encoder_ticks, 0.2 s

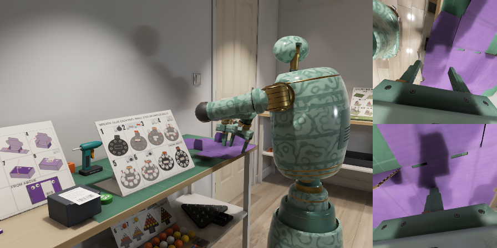R joints 86 27 -91 92 107 -84 -1, 508 -62 817, -1 23 -97, -100 -1 0, 0. L joints 88 18 -101 128 92 -114 59, 367 37 838, 31 0 -95, 95 0 31, 70. Torso joints 259. Base. Camera -358 1374 1249, 62 -77 -18, -78 -62 -1
3031,2356,1007,3097,3262,1093,2034,0,3051,2258,901,3507,3097,754,2721,70,259,0,0,2048

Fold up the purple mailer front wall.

3018,2352,1004,3086,3252,1102,2026,0,3016,2263,888,3488,3047,771,2702,70,259,0,0,2048
